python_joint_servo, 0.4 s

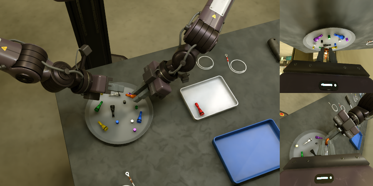R joints 104 44 -125 114 -19 16 -160, 435 5 119, 0 73 -69, 60 55 58, 9. L joints 68 54 -86 105 -46 15 38, 451 59 67, -1 -71 -71, 98 -13 12, 15. Torso joints 724. Base. Camera 837 -70 824, -45 17 -88, 32 95 1
right.servo_j([1.813, 0.765, -2.184, 1.987, -0.326, 0.283, -2.792])
right.gripper.move(0.009)
left.servo_j([1.185, 0.948, -1.508, 1.838, -0.800, 0.253, 0.667])
left.gripper.move(0.015)
torso.move(0.724)
base.move(0.000, 0.000, 0.000)

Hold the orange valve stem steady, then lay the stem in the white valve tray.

right.servo_j([1.787, 0.717, -2.166, 1.951, -0.316, 0.271, -2.776])
right.gripper.move(0.000)
left.servo_j([1.108, 1.030, -1.470, 1.860, -0.736, 0.329, 0.781])
left.gripper.move(0.000)
